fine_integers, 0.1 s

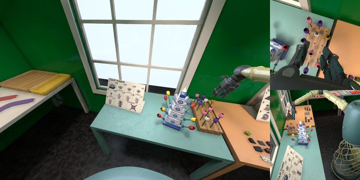R 891 -476 288, 19 8 -98, 4 -100 -7, 44. Base. Camera 134 22 792, 76 21 -61, 27 -96 0
89060,-47636,28801,-30536,-564,-2941,4374,0,0,0

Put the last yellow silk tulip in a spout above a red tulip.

93919,-50822,26022,-31112,-617,-2069,4375,2,0,-1
